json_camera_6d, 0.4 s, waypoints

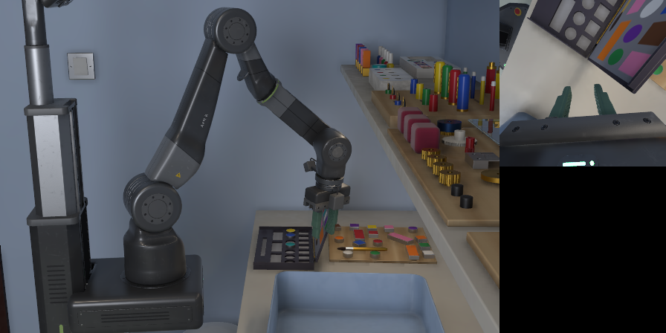R 185 162 1765, -6 93 36, 82 -16 54, 37. Base. Camera 731, -2 -97 -25
{"arm": {"position": [0.185, 0.162, 1.765], "rotation": [-0.563, -0.331, 0.757, 0.824, -0.156, 0.545], "gripper": 0.037}, "base": [0.000, 0.000, 0.000]}

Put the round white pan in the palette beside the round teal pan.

{"arm": {"position": [0.263, 0.171, 1.810], "rotation": [-0.763, -0.311, 0.566, 0.635, -0.201, 0.746], "gripper": 0.037}, "base": [0.000, 0.000, 0.000]}
